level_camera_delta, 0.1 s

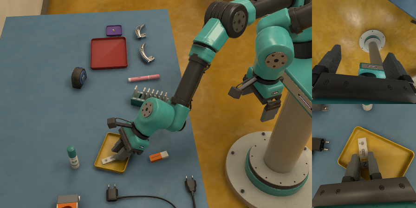R -111 1002 693, -62 74 -26, -38 1 92, 20. L 285 761 694, 0 100 0, -35 0 94, 94. Camera 1030, 1 74 67, 100 -1 0

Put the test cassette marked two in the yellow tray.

R500502500501500499515 L500500500
